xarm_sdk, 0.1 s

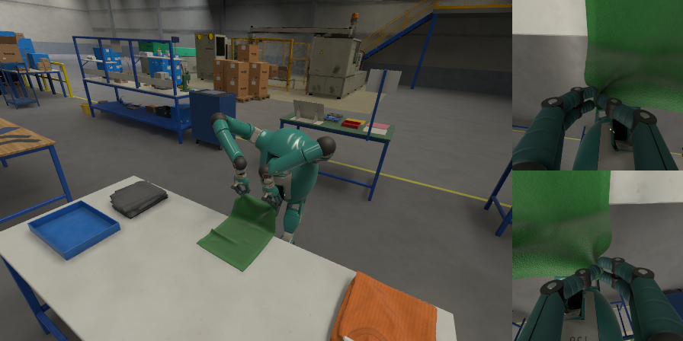R 369 -101 158, -31 -12 -94, 5 -99 12, 0, tips 0 -5 141, 12 8 145, -12 8 145. L 372 105 156, -30 11 -95, -4 -99 -11, 0, tips 0 7 142, 12 -8 145, -12 -11 145. Base. Camera 1377 558 909, -78 -44 -45, -52 86 5
right.set_servo_cartesian([369.3, -100.8, 157.9, 173.0, 18.2, 0.5])
right.set_gripper_position(0)
right.move_thumb(0.0, -4.6, 141.0)
right.move_index(11.5, 7.9, 144.6)
right.move_middle(-11.5, 7.8, 144.5)
left.set_servo_cartesian([372.2, 105.4, 155.8, -173.6, 17.5, -0.1])
left.set_gripper_position(0)
left.move_thumb(0.0, 7.1, 141.8)
left.move_index(11.5, -8.0, 144.9)
left.move_middle(-11.5, -10.8, 145.3)
base.move(0.0, 0.0, 0.0)

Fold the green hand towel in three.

right.set_servo_cartesian([375.9, -100.8, 149.1, 173.1, 20.7, 0.5])
right.move_thumb(0.0, 14.3, 129.6)
right.move_index(11.5, -10.2, 135.0)
right.move_middle(-11.5, -10.3, 135.3)
left.set_servo_cartesian([379.8, 105.4, 147.0, -173.6, 20.0, -0.1])
left.move_thumb(0.0, -13.9, 129.4)
left.move_index(11.5, 11.5, 134.8)
left.move_middle(-11.5, 10.0, 135.0)
base.move(0.2, 0.0, 0.0)
